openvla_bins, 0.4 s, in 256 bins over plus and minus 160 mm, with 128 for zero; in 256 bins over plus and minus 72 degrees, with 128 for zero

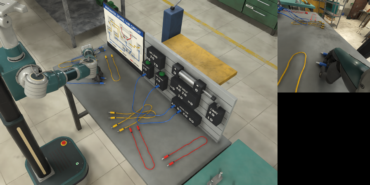R -251 -92 1809, 43 62 66, -5 74 -67, 2, tips 17 34 106, 18 58 108, 7 44 74, -10 40 66, -22 39 60. Base. Camera 1277, 0 -67 -74

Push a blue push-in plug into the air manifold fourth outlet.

128 132 132 128 128 128 0 129 132 125 129 125 125 128 128 126 128 127 126 128 128 127 128 128 128
